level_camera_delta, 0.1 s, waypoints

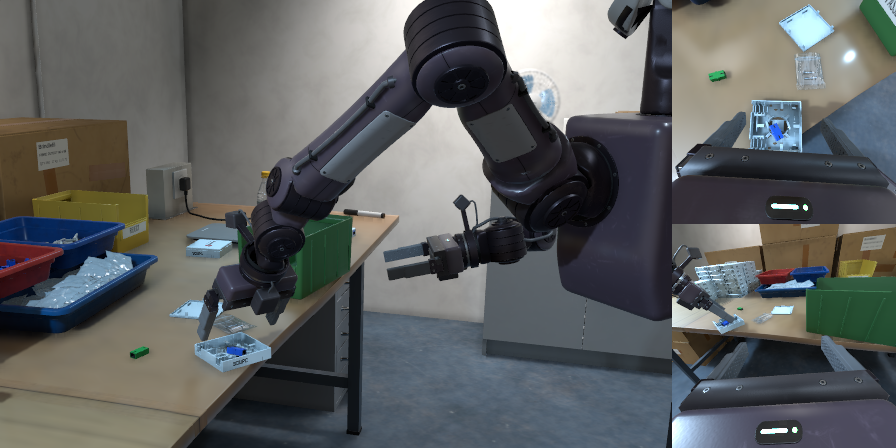R 106 335 1193, -98 21 2, 2 0 100, 106. L -146 376 994, -33 83 45, 81 0 59, 108. Camera 428, 0 21 98, 100 -1 0

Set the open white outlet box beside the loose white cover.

R500500500 L496504483501493500500
